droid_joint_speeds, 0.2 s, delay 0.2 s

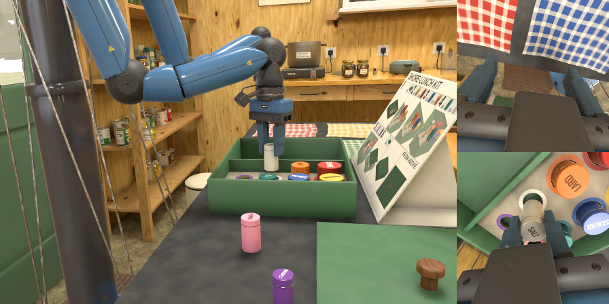R joints -22 10 94 0 -104 -37, 467 -57 109, 0 -1 -100, 86 -50 0, 33. L joints 39 9 104 0 -113 -39, 387 468 156, 0 0 -100, 0 -100 0, 94. Torso joints 778. Base. Camera 550 -953 357, -20 94 -27, 98 19 -5

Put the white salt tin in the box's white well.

[0.00, -0.01, -0.01, 0.00, 0.02, 0.00, 0.71, 0.00, -0.01, 0.01, 0.00, 0.00, 0.00, 0.00, 0.000, 0.000, 0.000, 0.00]
